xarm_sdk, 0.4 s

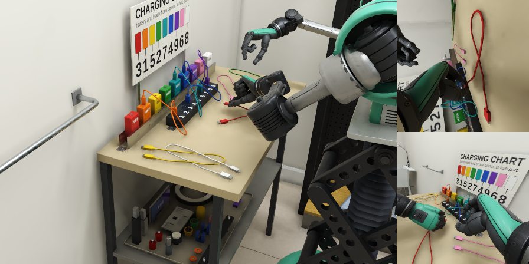R 455 -299 163, 6 63 -78, 78 45 42, 14, tips 15 26 125, 15 67 125, 7 44 74, -9 40 66, -22 39 59. L 468 -182 40, 76 19 -62, -24 97 0, 1, tips 15 -35 124, 16 -58 126, 6 -45 63, -10 -42 56, -22 -42 51. Base. Camera 17 1188 744, 33 -80 -50, -91 -40 4
right.set_servo_cartesian([454.8, -299.1, 162.5, 151.4, -27.8, 134.3])
right.set_gripper_position(126)
right.move_thumb(15.0, 26.2, 124.8)
right.move_index(14.9, 66.9, 125.1)
right.move_middle(6.6, 43.9, 73.9)
right.move_ring(-9.5, 39.9, 66.0)
right.move_little(-21.6, 38.8, 59.1)
left.set_servo_cartesian([468.2, -182.0, 40.0, -179.6, 51.7, -165.7])
left.set_gripper_position(12)
left.move_thumb(14.6, -35.1, 124.4)
left.move_index(15.7, -58.0, 126.0)
left.move_middle(6.3, -44.9, 62.6)
left.move_ring(-9.7, -41.6, 56.5)
left.move_little(-21.9, -41.5, 51.2)
base.move(0.0, 0.0, 0.0)

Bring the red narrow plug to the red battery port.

right.set_servo_cartesian([455.1, -299.0, 162.2, 151.4, -27.8, 134.3])
right.set_gripper_position(127)
right.move_thumb(15.4, 26.8, 125.0)
right.move_index(14.4, 67.7, 126.0)
right.move_middle(6.5, 43.5, 73.1)
right.move_ring(-9.5, 39.9, 66.2)
right.move_little(-21.3, 39.2, 58.4)
left.set_servo_cartesian([468.3, -178.0, 54.4, -179.8, 51.3, -165.3])
left.set_gripper_position(0)
left.move_thumb(15.7, -47.7, 120.3)
left.move_index(18.7, -43.5, 121.0)
left.move_middle(6.3, -45.0, 62.4)
left.move_ring(-9.7, -42.3, 55.7)
left.move_little(-21.4, -40.8, 51.4)
base.move(0.0, 0.1, 0.0)
